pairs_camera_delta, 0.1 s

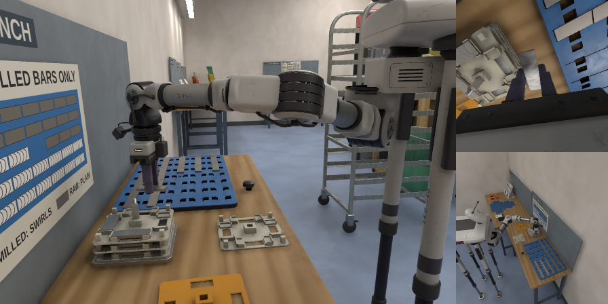R -192 85 826, 3 97 25, 15 -25 96, 24. Base. Camera 377, -3 -97 -24

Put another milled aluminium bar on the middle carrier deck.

position x=-10 y=+12 z=-39 rotation rx=-0.8 ry=-8.7 rz=-2.3 grip=-8 | base forward=+0 left=+0 turn_left=+0.0
